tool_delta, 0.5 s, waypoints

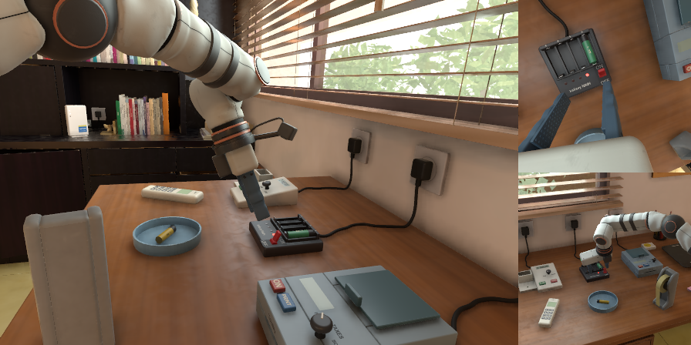R 11 208 500, 39 91 -13, 17 -21 -96, 65. Camera 283, 1 27 96, 100 -4 0

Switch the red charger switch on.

R504515438499500500531
